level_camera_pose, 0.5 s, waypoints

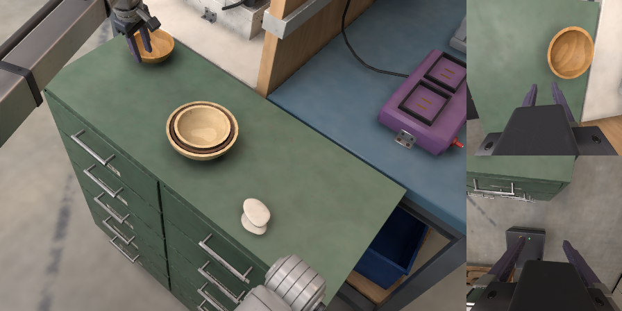R 118 757 181, 0 100 0, 77 0 -64, 80. L -174 754 865, 10 98 15, 56 -18 81, 30. Camera 853, 6 81 59, 100 -8 0
R530689295500600500577500436080 L456688466510598515556482581030

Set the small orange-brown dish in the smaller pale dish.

L451688479510598517549481585030
